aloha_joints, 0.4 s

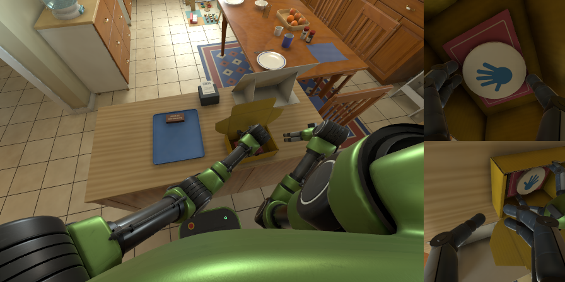R joints 49 -4 128 4 -89 -130, 401 -461 969, 45 30 -84, -11 95 28, 27, tips 0 -22 145, 12 22 146, -12 22 146. L joints -58 31 63 -22 -60 -145, 446 -297 856, 0 0 -100, 88 -47 0, 103, tips 0 60 146, 12 -62 147, -12 -58 147. Torso joints 653. Base. Head -12 61. Camera 96 -16 1640, 47 -10 -88, -20 -98 0
[-1.013, 0.542, 1.100, -0.383, -1.044, -2.526, 0.81, 0.000, 0.060, 0.146, 0.012, -0.062, 0.147, -0.012, -0.058, 0.147, 0.848, -0.067, 2.229, 0.063, -1.562, -2.272, 0.22, 0.000, -0.022, 0.145, 0.012, 0.022, 0.146, -0.012, 0.022, 0.146, 0.653, 0.000, 0.000, 0.000, -0.206, 1.069]

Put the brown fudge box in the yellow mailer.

[-1.012, 0.549, 1.255, -0.354, -1.195, -2.592, 0.81, 0.000, 0.060, 0.145, 0.012, -0.060, 0.146, -0.012, -0.059, 0.146, 0.848, -0.067, 2.229, 0.064, -1.562, -2.272, 0.22, 0.000, -0.022, 0.145, 0.012, 0.022, 0.146, -0.012, 0.022, 0.146, 0.653, 0.000, 0.000, 0.000, -0.209, 1.069]
